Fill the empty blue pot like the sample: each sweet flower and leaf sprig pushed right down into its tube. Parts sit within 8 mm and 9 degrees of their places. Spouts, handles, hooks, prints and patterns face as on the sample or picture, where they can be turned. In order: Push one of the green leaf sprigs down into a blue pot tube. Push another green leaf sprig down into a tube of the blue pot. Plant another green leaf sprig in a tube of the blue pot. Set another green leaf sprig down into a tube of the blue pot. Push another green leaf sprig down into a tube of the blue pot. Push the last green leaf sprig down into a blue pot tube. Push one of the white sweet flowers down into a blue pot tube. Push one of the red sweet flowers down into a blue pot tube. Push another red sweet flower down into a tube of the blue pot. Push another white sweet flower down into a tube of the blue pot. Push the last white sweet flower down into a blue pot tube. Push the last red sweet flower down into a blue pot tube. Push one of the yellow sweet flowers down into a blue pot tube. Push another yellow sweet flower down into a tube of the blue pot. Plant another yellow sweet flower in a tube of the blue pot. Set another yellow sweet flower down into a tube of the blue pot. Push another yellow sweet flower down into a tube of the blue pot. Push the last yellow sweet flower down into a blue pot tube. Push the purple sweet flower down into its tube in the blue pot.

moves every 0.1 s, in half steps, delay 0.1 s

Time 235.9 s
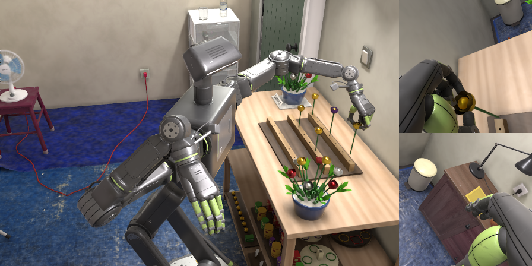C532 R502677443500600500557500418096t515488623i521606624m504606625r487607622l472604602e433680454 L657722615498600501451499587015t517475607i517434608m506457570r490459562l478461556e581674670

L462442423503494508500e507466484
L461446421501494506500m500500501r500500501l501500501e510460478
L460450419503494505500i500501500
L460452419504492507500m500500502r500500501l500500501
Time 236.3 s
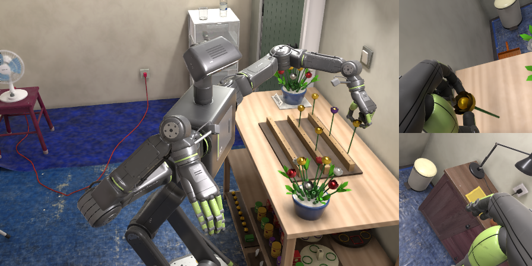C532 R502677443500600500557500418096t515488623i521606624m504606625r487607622l472604602e432680454 L649710598493600503447494585015t517475607i517434608m506457571r490459563l479461557e583667666

L458452418503492508500r500500501l500500501
L456456417501494506500
L456460417503494505500i500501499r500500501e514458454
L456462417504494507500m500500501e512454448
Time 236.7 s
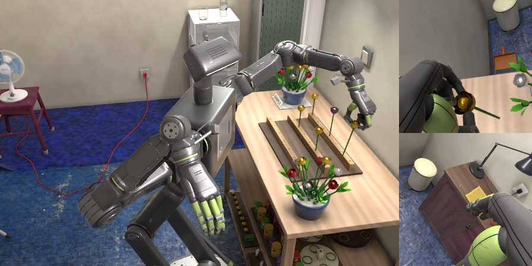C532 R502677443500600500557500418096t515488623i521606624m504606625r487607622l472604602e433681454 L639700580488599505443489582015t517475606i517434608m506457572r490459564l479461558e586659659

L455464415504492507500e512456443
L452468415503492505500e511460442
L449478417503494505500e508464441
L446494420501494506500e508470441
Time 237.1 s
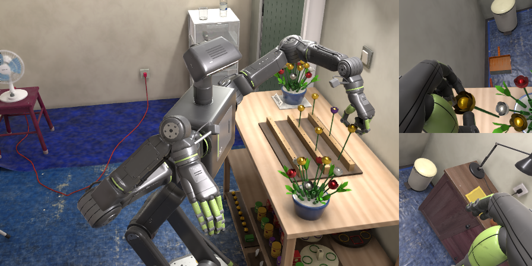C532 R502677442500600500557500418096t515488623i521606624m504606625r487607622l472604602e433680454 L629693561484598508439484578015t517475606i517434608m506457573r490459564l479461558e589650646

L453526440503494505500l500500501
L468564475503494505500
L477590505501494506500
L481596514502496503500e510526508
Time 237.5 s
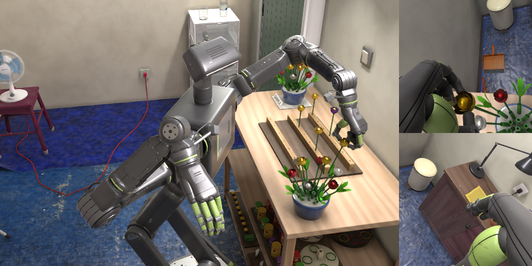C532 R502677442500600500557500418096t515488623i521606624m504606625r487607622l472604602e432680454 L620702550479597510437479574015t517475606i517434608m506457573r490459565l478461559e591647637

L482582513501498502500e508518505
L485558509
L489536505
L495516503
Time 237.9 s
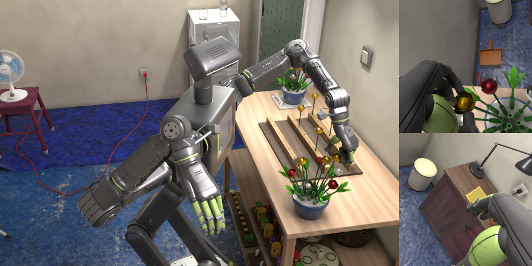C532 R502677443500600500557500418096t515488623i521606624m504606625r487607622l472604602e432680454 L616719552477597511436477573015t517475606i517434608m506457573r490459565l478461559e593652639

hold
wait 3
L500496504
L501498506
hold
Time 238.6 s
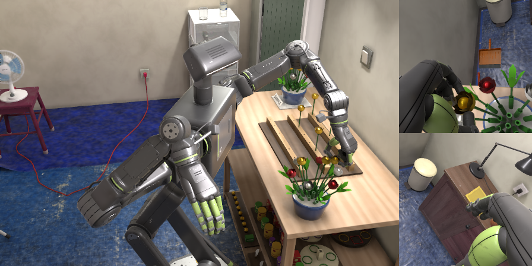C532 R502677442500600500557500418096t515488623i521606624m504606625r487607622l472604602e432680454 L616720553478597511436477573015t517475606i517434608m506457573r490459565l478461559e593652639

hold
hold
L499500503
L500504504
L499510506
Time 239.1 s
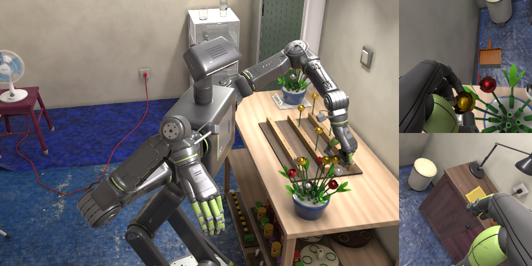C532 R502677442500600500557500418096t515488623i521606624m504606625r487607622l472604602e432680454 L617720553478597510436477573015t517475606i517434608m506457573r490459565l478461559e593653639

L496514505
L496514505
L496510505
L497506502
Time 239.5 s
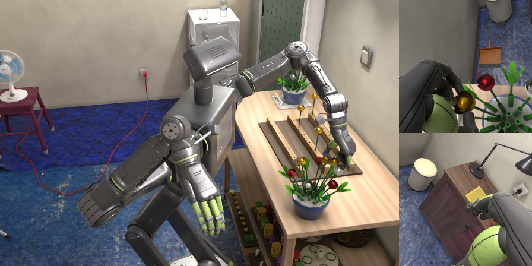C532 R502677442500600500557500418096t515488623i521606624m504606625r487607622l472604602e432680454 L616723553478597511436477573015t517475606i517434608m506457573r490459565l478461559e594654639

hold
L499500503
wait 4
L498500504
hold
L499500503
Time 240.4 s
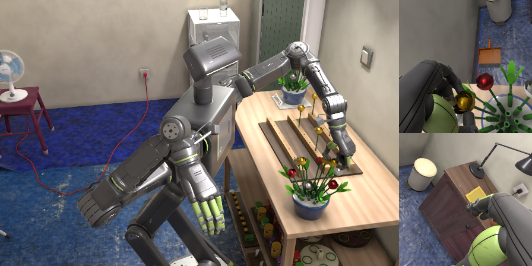C532 R502677442500600500557500418096t515488623i521606624m504606625r487607622l472604602e432680454 L616724554478597510436477573015t517475606i517434608m506457573r490459565l478461559e594654640

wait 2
L498506504t500499499i500502499l501500499
L496512505t500498499i500503499m500500498r500500498l501500498
L494518506m500500497r500500497l500500497
L494522506
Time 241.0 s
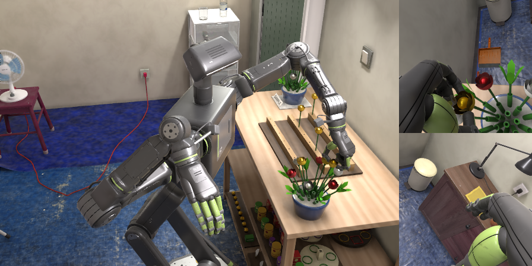C532 R502677442500600500557500418096t515488623i521606624m504606625r487607622l472604602e432680454 L616725554478597510436478573014t517475606i517435607m506457572r490459564l479461558e594655640

L493526507t500499500m500500499l500499498e502504499
L493528507i500502500r500499499e501502497
L491528505
L491526505
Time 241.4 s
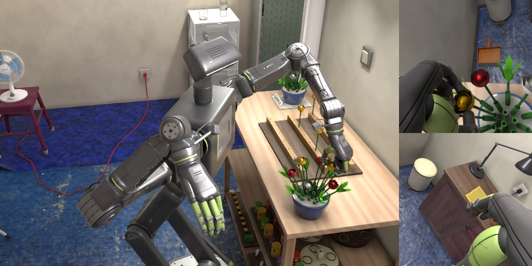C532 R502677442500600500557500418096t515488623i521606624m504606625r487607622l472604602e433680454 L615730554478597510436478573013t518474606i518436607m506456568r490459561l478460555e594655639

L494516506
L499508506
hold
hold
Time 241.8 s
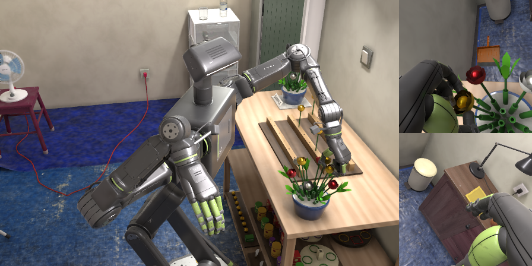C532 R502677442500600500557500418096t515488623i521606624m504606625r487607622l472604602e433681454 L614733554478597510436477573013t518474606i518436607m506456568r490459561l479460555e595657639

L498502504m500499500
L499500503i500501500m500499500
L499498503t500501500i500499500m500500501
L499496503t500504500i500497500m500501500
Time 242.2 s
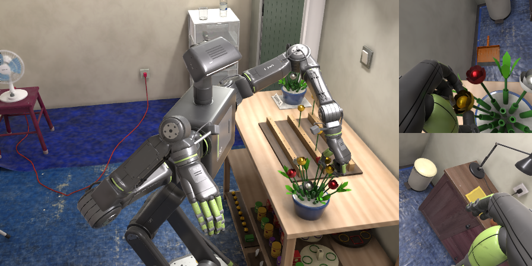C532 R502677442500600500557500418096t515488623i521606624m504606625r487607622l472604602e433681454 L614733554478597510436477573013t518474606i518436608m506455568r490459561l479460555e595657639

L499494503t499506501i499495500
L501490502t498510501i499488500m500500502r500500502l500500502
L506470499t499506500i499490500m500500505r500501503l500501503
L512452504500502500500m500500505
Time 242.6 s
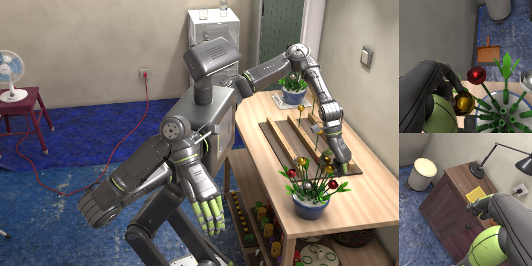C532 R502677442500600500557500418096t515488623i521606624m504606625r487607622l472604602e433681454 L614731554477597511436477573026t516483607i517426608m506456569r490459562l478460556e595656639

L519446538496508498500r500500502l500501502
L520454575493516497500m500500502r500500502
L518472602491524496500l501500501e463526596
L516486610491528496500
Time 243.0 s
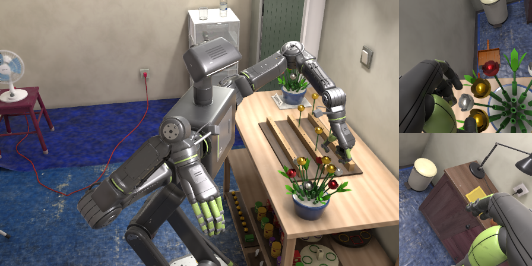C532 R502677442500600500557500418096t515488623i521606624m504606625r487607622l472604602e433681454 L618721564480598509442481579029t516483607i516423608m506456574r490459565l478461559e591657649

L515496608492528495500
L513502605492530495500
L514506607492530495500
L512510608494530494500
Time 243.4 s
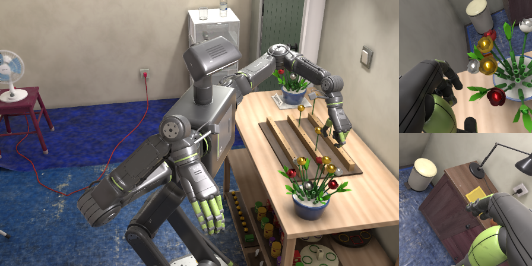C532 R502677443500600500557500418096t515488623i521606624m504606625r487607622l472604602e432680454 L622721588485599506460489591029t516483607i516423608m506456574r490459566l479461559e581667669

L512514608494530494500
L512516608494530494500
L511518606496532493500
L512522603496532493500
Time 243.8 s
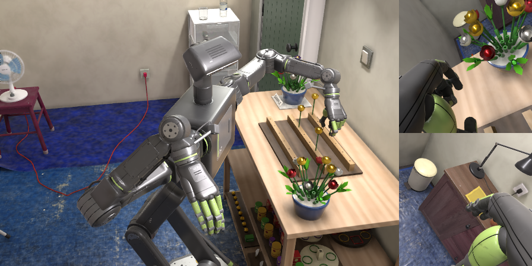C532 R502677443500600500557500418096t515488623i521606624m504606625r487607622l472604602e432680454 L625724612491600503481495598029t516483607i516423608m506456574r490459566l479461559e570676680

L514526602496530493500
L511530601496530493500
L510536597496528493500
L509544586497526495500
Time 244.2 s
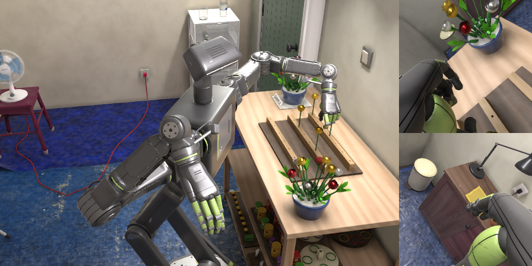C532 R502677443500600500557500418096t515488623i521606624m504606625r487607622l472604602e432680454 L628731637498600500506500600029t516483607i516423608m506456574r490459566l479461559e564681684

L506546560500518496500
L504540533
L501522513502502499500
hold
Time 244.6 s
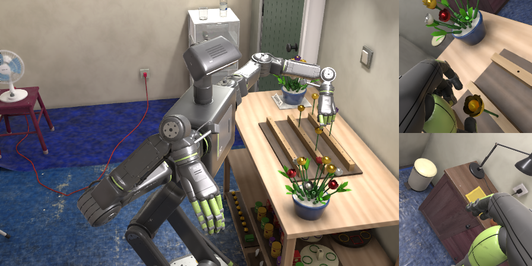C532 R502677443500600500557500418096t515488623i521606624m504606625r487607622l472604602e432680454 L629739646500600500514500599029t516483607i516423608m506456574r490459566l479461559e564682684

hold
hold
hold
L501498497
L501498494
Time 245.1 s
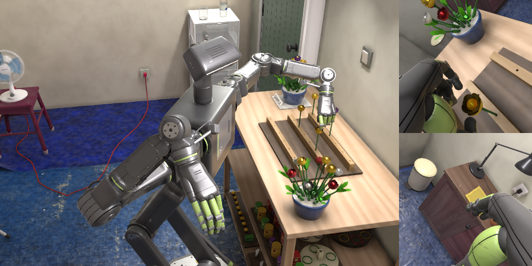C532 R502677443500600500557500418096t515488623i521606624m504606625r487607622l472604602e432680454 L629740646500600500514500599029t516483607i516423608m506456574r490459566l479461559e564682684

hold
L501498497
hold
hold
L499512498
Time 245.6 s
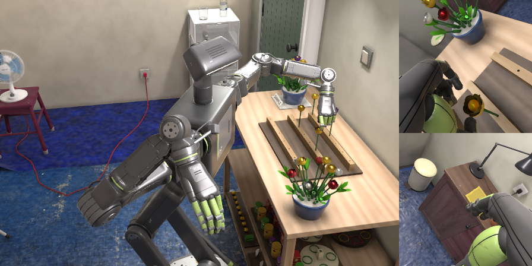C532 R502677443500600500557500418096t515488623i521606624m504606625r487607622l472604602e432680454 L629739645500600500514500599029t516483607i516423608m506456574r490459566l479461559e565682684

L498526497
L496532498
L499528498
L499516498
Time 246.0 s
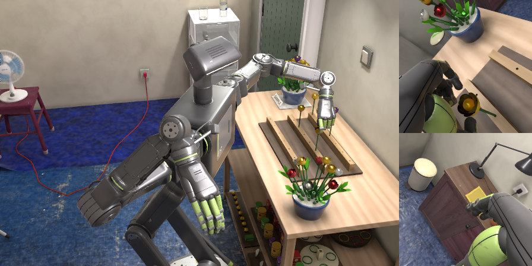C532 R502677443500600500557500418096t515488623i521606624m504606625r487607622l472604602e432680454 L629744645500600500514500599029t516483607i516423608m506456574r490459566l479461559e565683684

hold
hold
hold
Lt500495500i500505500
hold
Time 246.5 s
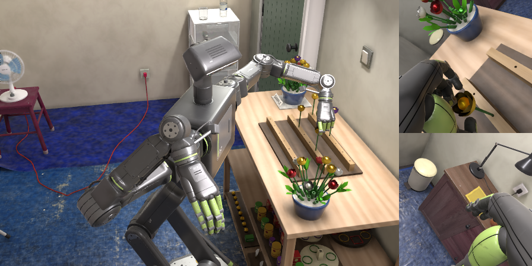C532 R502677443500600500557500418096t515488623i521606624m504606625r487607622l472604602e432680454 L629746645500600500514500599029t516483607i516423608m506456574r490459566l479461559e565683684

Li500505500
Lt501497500i501505500
Li501505500
hold
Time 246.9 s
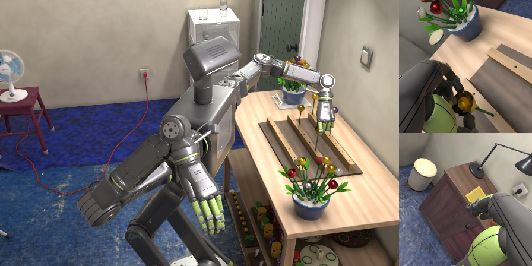C532 R502677443500600500557500418096t515488623i521606624m504606625r487607622l472604602e432680454 L629746645500600500514500599021t517478607i517429608m506456574r490459566l479461559e565683684

Lt500501500i500501500
Lt499499499i500502499m500500499r500500499
Lt499498499m500500497r500500497l500500498
Lt500496499i500503499
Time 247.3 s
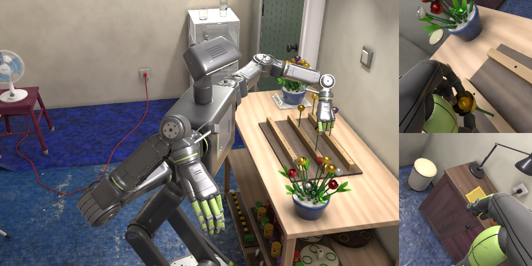C532 R502677443500600500557500418096t515488623i521606624m504606625r487607622l472604602e432680454 L629746645500600500514500599019t517478607i517432608m506456574r490459565l479461559e565683684

Lm500500497r500500497l500500497
Li501504499m500500497r500500497
Lm500500497l500500498
Lm500500497r500499498l500499498
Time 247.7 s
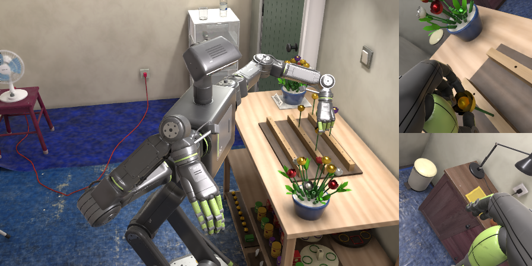C532 R502677443500600500557500418096t515488623i521606624m504606625r487607622l472604602e432680454 L629746645500600500514500599016t517476606i517433607m506456570r490460562l479461556e565683684

L500494500t500498499m500500497
L500488500
L500476500
L499458498
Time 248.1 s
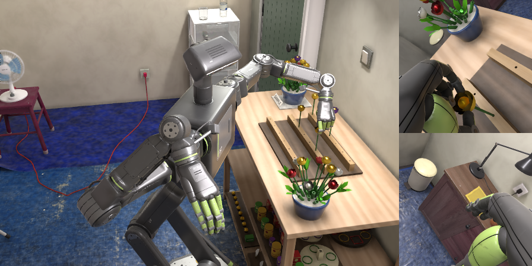C532 R502677443500600500557500418096t515488623i521606624m504606625r487607622l472604602e432680454 L629745645500600500514500599015t517475606i518433607m506456566r490459560l479460554e565683684

L499432498
L499412498m500500501
L499402491t501500500i500502500
L497400476503500501500m500500502r499500501l500500501
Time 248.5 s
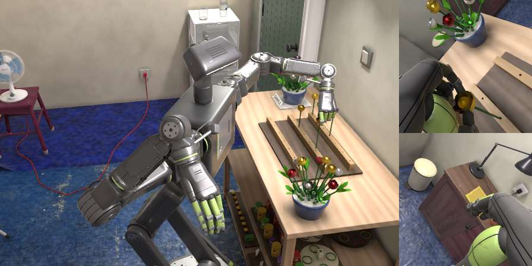C532 R502677443500600500557500418096t515488623i521606624m504606625r487607622l472604602e432680454 L628729644500600500514500599014t517474606i518434607m506456567r490459560l479460554e564681685

L492408456t500501501i500501500
L486420436506500501500m500500502r500500502l500501502
L484432421506500501500t499501500m500500502e523476484
L484442413506500501500m500500502r500501502e525470480
